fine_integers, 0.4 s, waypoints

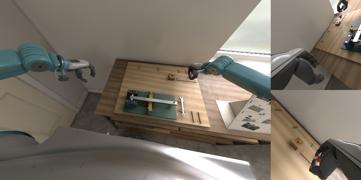R 600 -287 108, 0 0 -100, 100 8 0, 4, tips 18 33 106, 18 61 108, 6 44 74. L 411 320 199, 0 0 -100, -94 34 0, 33, tips 15 -23 124, 23 -70 126, 7 -71 126. Base. Camera 130 12 587, 53 9 -85, 17 -99 0
60036,-28725,10790,-21318,-23065,57,397,1755,3323,10638,1817,6073,10820,622,4367,7395,41104,32042,19945,-18033,25690,-33,3325,1514,-2261,12441,2347,-7044,12567,669,-7128,12570,0,0,0

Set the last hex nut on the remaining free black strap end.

65219,-39109,9622,-22534,-21871,130,394,1750,3284,10621,1807,6083,10827,618,4372,7442,41105,32062,19916,-18034,25692,-29,3313,1501,-2226,12441,2343,-7037,12568,665,-7149,12567,5,18,6
